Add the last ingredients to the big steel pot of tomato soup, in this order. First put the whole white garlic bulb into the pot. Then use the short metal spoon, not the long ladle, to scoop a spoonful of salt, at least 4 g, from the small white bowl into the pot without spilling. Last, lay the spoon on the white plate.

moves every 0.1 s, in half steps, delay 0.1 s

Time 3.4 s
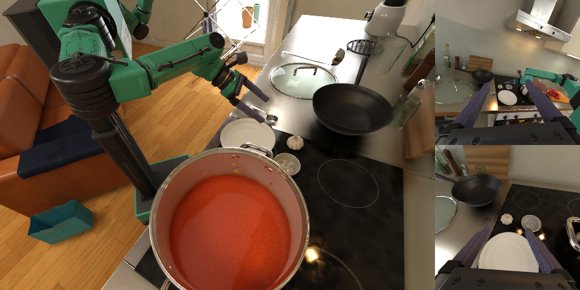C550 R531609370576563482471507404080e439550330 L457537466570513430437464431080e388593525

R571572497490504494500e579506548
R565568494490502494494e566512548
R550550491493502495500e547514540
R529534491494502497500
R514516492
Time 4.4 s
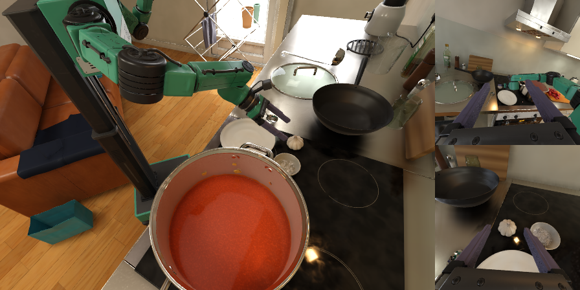C550 R548626368578558474469500405074e455553341 L457537466570513430437464431080e387593525

R498498501
R497496502
hold
R497496499
hold
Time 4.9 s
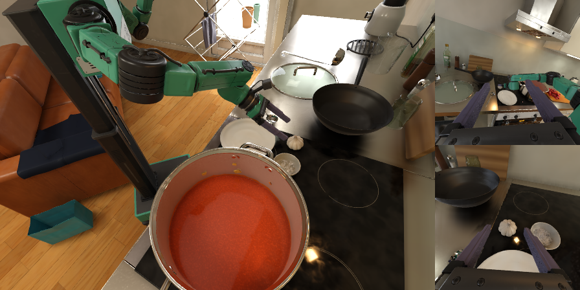C550 R547626368578558474469500405074e455553341 L457537466570513430437464431080e387593525

hold
R505506497
R513516495500500500496
R523530492
R533542489
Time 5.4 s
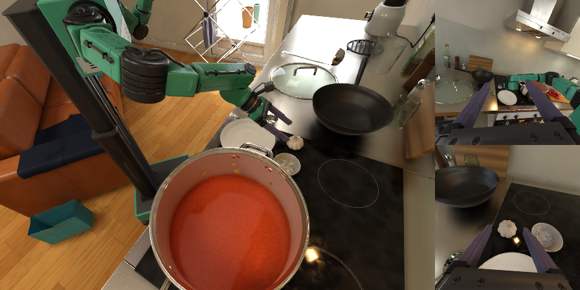C550 R552631366578558474469500405070e457555344 L457537466570513430437464431080e387593525

R537546484
R535544485500500500497
R526534490
R515520494
R505508497
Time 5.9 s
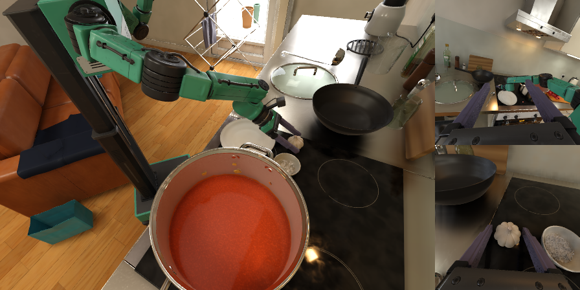C550 R560641364577558474469500405067e462560352 L458537466570513430437464431080e387593525

hold
hold
R497498499499500498494
R497498499
hold
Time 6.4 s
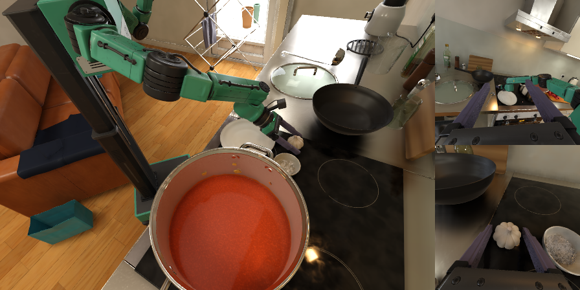C550 R560641364578557474469500405061e463561352 L457537466570513430437464431080e387593525

R497496499500500500494
hold
R498498501500500500494
hold
hold
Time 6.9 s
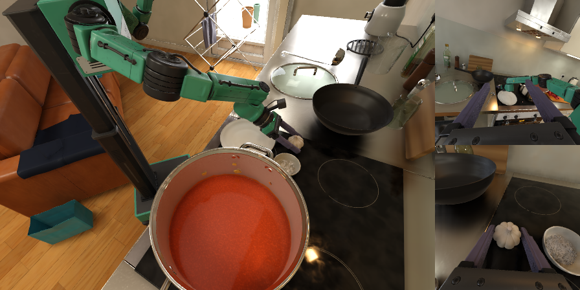C550 R560641364578557474469500405056e463561352 L457537466570513430437464431080e387593525

R496496500
R496488500
R497476499
R496456497502502499500
R495438496
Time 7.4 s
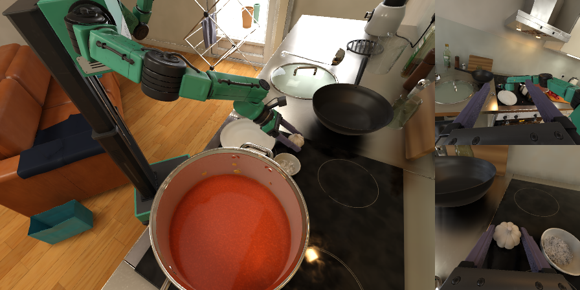C550 R559636363578557474468500405056e461559350 L458537466570513430437464431080e387593525

R488424486500506500500e484466472
R481416478500508500500
R477424476500510500500
R478438473500512500500
R484456479498510501500
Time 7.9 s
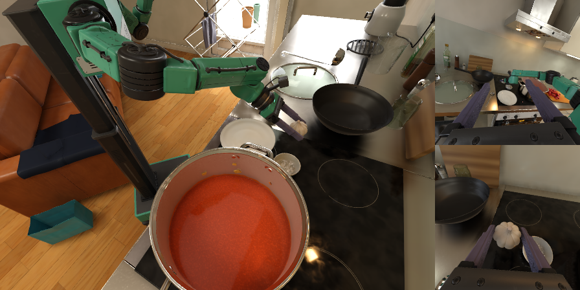C550 R555617358576557468461500408056e455551341 L457537466570513430437464431080e387593525

R490474487
R494488494500502500500
hold
hold
hold
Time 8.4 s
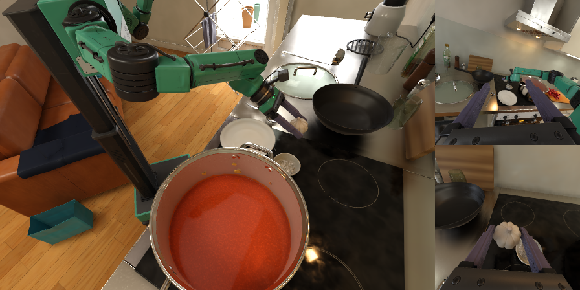C550 R554614356575558467459500409056e453550339 L458537466570513430437464431080e387593525

R491488491500502500500
R483478482500504500500
R471462468500506500500
R460448453501508502500
R452436442502510503500
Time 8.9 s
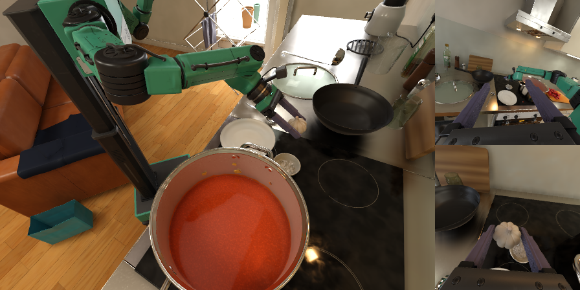C550 R547604348572559463454500411056e446549334 L458537466570513430437464431080e387593525

R447432438502510503500
R447434433502510503500
R445440430503512505500
R444450424503512505500
R441460418504514507500e438512484
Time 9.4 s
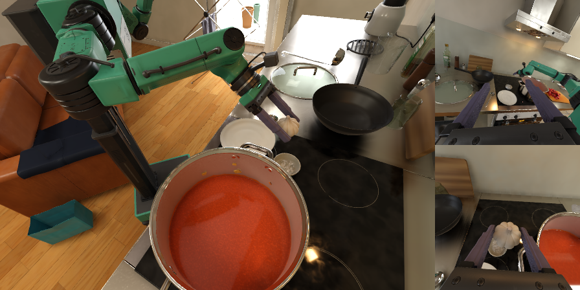C550 R533589328566563458446501416056e428549326 L458537466570513430437464431080e387593525

R439470415504514507500e443518488
R440480412505514509500
R441492409508514510500
R441500409508514510500
R440512412507514508500
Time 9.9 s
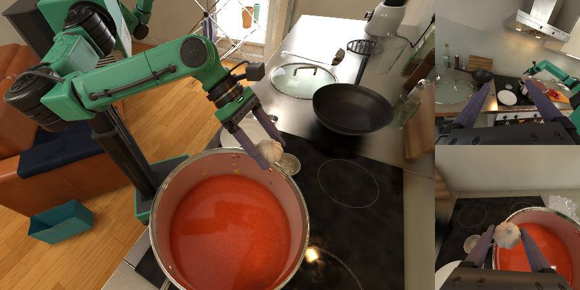C550 R518586306555570455436501423056e414552323 L457537466570513430437464431080e388593525

R442524416508514510500e466512501
R447542424509512511500
R452562435509512511500
R462580452508510510500
R475592471507508508500e498508501
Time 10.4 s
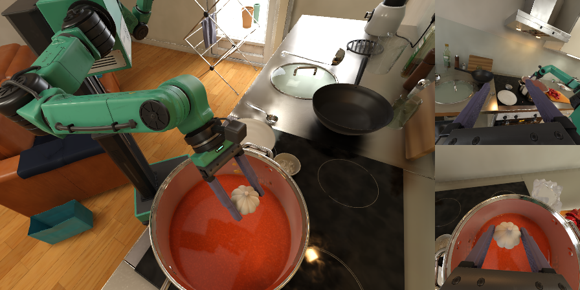C550 R505603286542579456427500431056e408554324 L457537466570513430437464431080e387593525

R481598483506506506500e507510501
R484596488506504506500e516506500
R487582493505504504500e516504500
R492564498504502503500
R493546499
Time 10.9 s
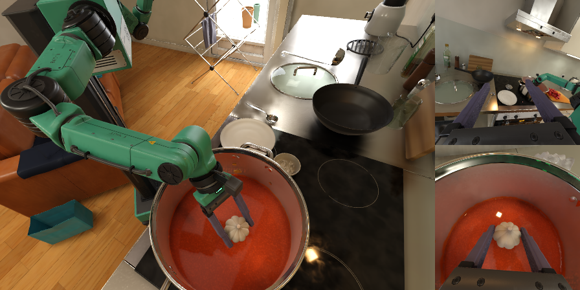C550 R502625283537583457425500434056e412556324 L458537466570513430437464431080e388593525

R497530502502500499520
R497514504
hold
hold
hold
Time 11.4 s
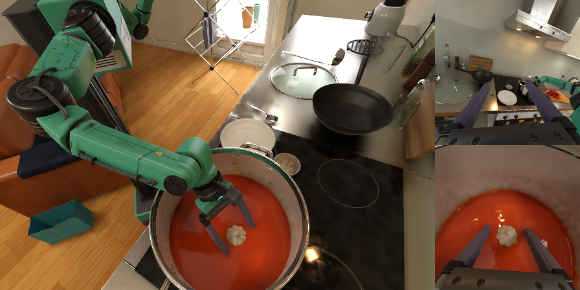C550 R502630284537583458425500434076e413556324 L458537466570513430437464431080e388593525

hold
hold
hold
hold
hold
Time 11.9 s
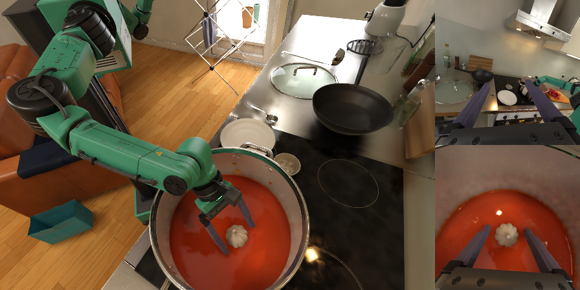C550 R502630284537583458425500434076e413556324 L458537466570513430437464431080e388593525

hold
R498486501
R499470503
R499444507496500497500
R499422510
